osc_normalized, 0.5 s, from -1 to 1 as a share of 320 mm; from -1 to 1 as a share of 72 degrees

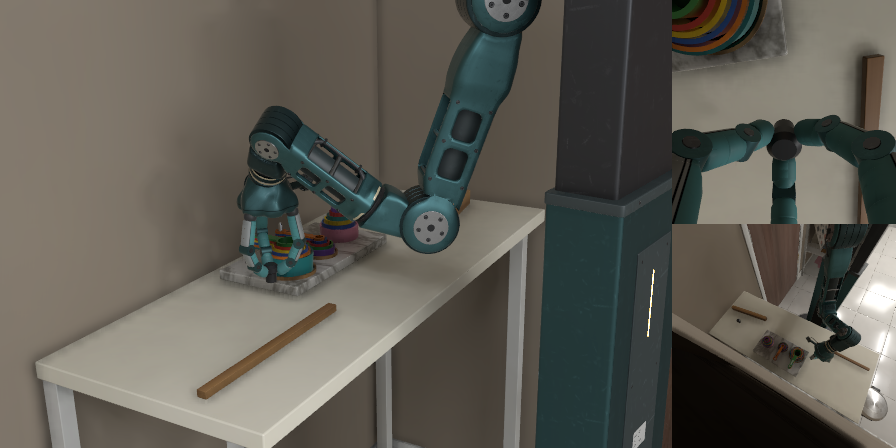R 375 189 76, 0 0 -100, -86 51 0, 18, tips 0 -17 152, 15 9 152, -16 9 152. Base. Camera -588 1151 590, 62 -72 -31, -77 -64 -3

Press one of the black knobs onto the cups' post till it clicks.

[0.251, -0.161, 0.167, 0.000, -0.014, -0.046, 0.95, 0.000, 0.000, 0.000, 0.000, 0.000, 0.000, 0.000, 0.000, 0.000, 0.000, 0.000, 0.000]
